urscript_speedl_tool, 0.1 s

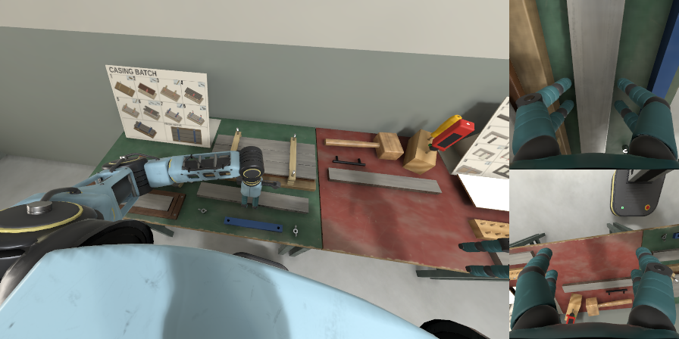R 439 328 6, 0 100 0, -96 0 27, 112, tips 19 -66 131, 19 66 131, -19 66 131, -19 -66 131. L -9 593 253, 0 100 0, -16 0 -99, 62, tips 19 39 131, 19 -39 131, -19 -39 131, -19 40 131. Base. Head 16 58. Camera 619, 0 85 53, 100 0 0

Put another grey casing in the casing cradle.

speedl(in_tool([0.000, 0.000, 0.000, 0.00, 0.00, 0.00]), a=5) # right
rq_move(0) # right
set_thumb([0.000, 0.000, 0.000]) # right
set_index([0.000, 0.000, 0.000]) # right
set_middle([0.000, 0.000, 0.000]) # right
set_ring([0.000, 0.000, 0.000]) # right
speedl(in_tool([0.000, 0.000, 0.000, 0.00, 0.00, 0.00]), a=5) # left
rq_move(113) # left
set_thumb([0.000, 0.000, 0.000]) # left
set_index([0.000, 0.000, 0.000]) # left
set_middle([0.000, 0.000, 0.000]) # left
set_ring([0.000, 0.000, 0.000]) # left
set_base([0.000, 0.000, 0.00])
set_head([0.00, 0.00])
